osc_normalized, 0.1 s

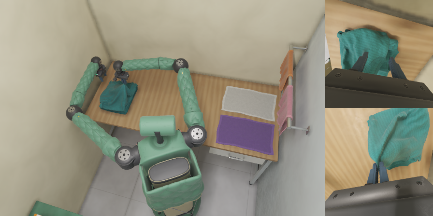R 825 139 1091, 0 0 -100, 54 84 0, 6. L 981 313 1053, 0 0 -100, 84 -54 0, 60. Base. Camera -567 40 2698, 54 -7 -84, -28 -96 -10

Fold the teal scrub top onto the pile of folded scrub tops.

[0.000, 0.000, 0.000, 0.000, 0.000, 0.000, 0.88, 0.000, 0.000, 0.000, 0.000, 0.000, 0.000, -0.09, 0.000, 0.000, 0.000]
